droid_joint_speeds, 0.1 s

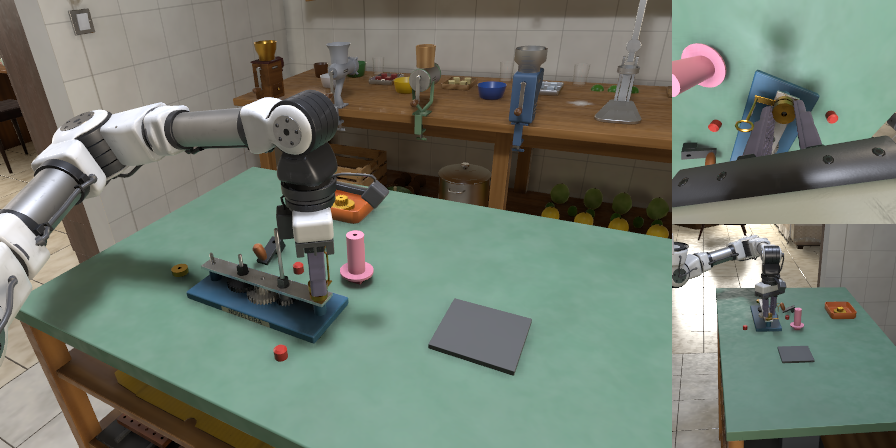R joints -21 99 76 118 75 98 -34, 560 -260 70, 0 0 -100, -91 -42 0, 25. Torso joints 566. Base. Camera 51 -495 458, 82 33 -47, 34 -94 -6

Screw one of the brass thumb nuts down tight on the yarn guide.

[0.01, 0.00, 0.00, 0.00, 0.00, 0.00, -0.01, 0.68, 0.000, 0.000, 0.000, 0.00]
